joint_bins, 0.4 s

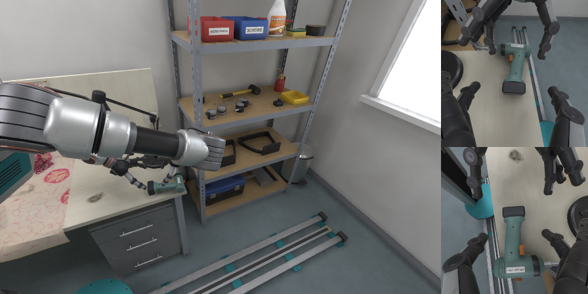R joints 42 53 -75 70 -68 65 157, 472 -301 101, -20 56 -81, 94 35 2, 95, tips 0 -57 145, 23 103 129, 0 56 146, -23 103 129. L joints 56 3 -99 76 -136 29 -69, 442 -213 107, 23 -67 -71, -94 -34 2, 120, tips 0 70 145, 23 -102 129, 0 -68 146, -23 -103 129. Torso joints 847. Base. Camera -217 -613 798, 80 5 -60, 8 -100 3

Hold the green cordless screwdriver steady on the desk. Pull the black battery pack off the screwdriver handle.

128 128 127 126 127 129 130 192 128 128 128 128 128 128 128 128 128 128 128 128 126 125 127 123 126 125 127 242 128 128 128 128 128 128 128 128 128 128 128 128 128 128 128 128
